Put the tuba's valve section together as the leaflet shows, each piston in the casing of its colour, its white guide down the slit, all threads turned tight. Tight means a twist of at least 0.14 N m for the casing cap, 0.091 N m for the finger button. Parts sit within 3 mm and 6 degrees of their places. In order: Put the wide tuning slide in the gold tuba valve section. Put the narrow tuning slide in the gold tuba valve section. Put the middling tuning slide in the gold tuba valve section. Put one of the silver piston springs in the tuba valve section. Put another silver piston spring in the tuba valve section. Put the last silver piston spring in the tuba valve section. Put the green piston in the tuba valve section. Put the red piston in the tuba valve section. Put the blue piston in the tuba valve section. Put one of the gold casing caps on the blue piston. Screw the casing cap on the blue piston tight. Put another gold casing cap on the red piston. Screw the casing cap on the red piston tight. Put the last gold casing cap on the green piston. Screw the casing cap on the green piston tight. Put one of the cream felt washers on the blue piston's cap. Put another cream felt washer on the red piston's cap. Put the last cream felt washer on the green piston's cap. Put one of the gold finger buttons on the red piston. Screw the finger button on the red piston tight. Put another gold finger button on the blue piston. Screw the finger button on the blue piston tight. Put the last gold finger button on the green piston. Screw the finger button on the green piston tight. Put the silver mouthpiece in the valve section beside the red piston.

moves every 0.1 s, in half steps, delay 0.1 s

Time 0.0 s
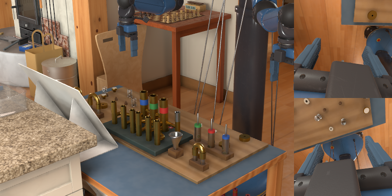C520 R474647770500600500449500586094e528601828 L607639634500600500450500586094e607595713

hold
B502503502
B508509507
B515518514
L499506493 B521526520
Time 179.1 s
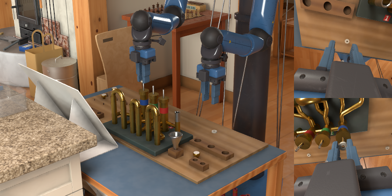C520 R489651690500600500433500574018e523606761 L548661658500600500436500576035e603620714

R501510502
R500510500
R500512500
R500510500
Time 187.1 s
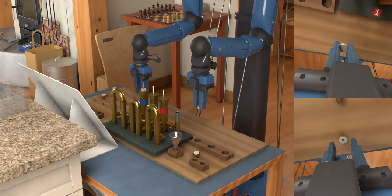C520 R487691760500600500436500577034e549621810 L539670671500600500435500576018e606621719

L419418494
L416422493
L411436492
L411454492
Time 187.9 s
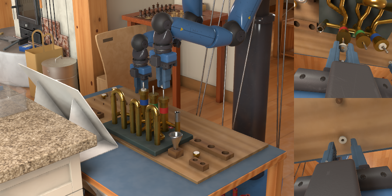C520 R487691760500600500436500577034e549621810 L507650668501600500435500576018e576611704

hold
hold
L500502500
L501504502
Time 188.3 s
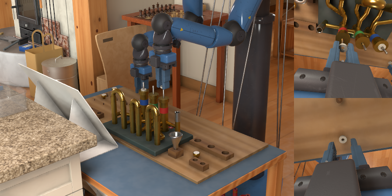C520 R487691760500600500436500577034e549621810 L507650668500600500435500576018e576611704

L504506502
L504508502
L503510501
L500510500
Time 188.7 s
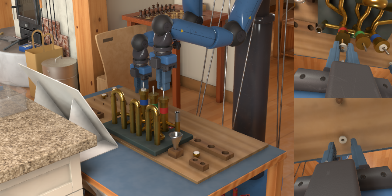C520 R487691760500600500436500577034e549621810 L508652669500600500435500576018e576611705

L500510500
L500510500
L500510500
L500510500
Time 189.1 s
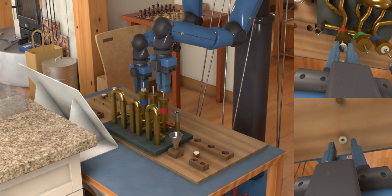C520 R487691760500600500436500577034e549621810 L507654668500600500435500576018e577612705

L500512500
L500510500
L500510500
L500510500
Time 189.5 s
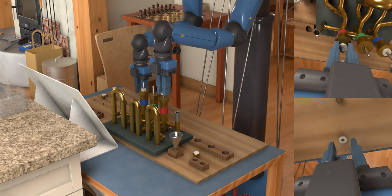C520 R487691760500600500436500577034e549621810 L507656668500600500435500576018e577612705

L500510500
L500510500
L500510500
L500510500
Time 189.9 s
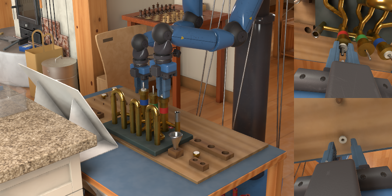C520 R487691760500600500436500577034e549621810 L507659668500600500435500576018e577612705

hold
hold
R500518500 L501500502500500500510
R500536500 L501500502500500500508
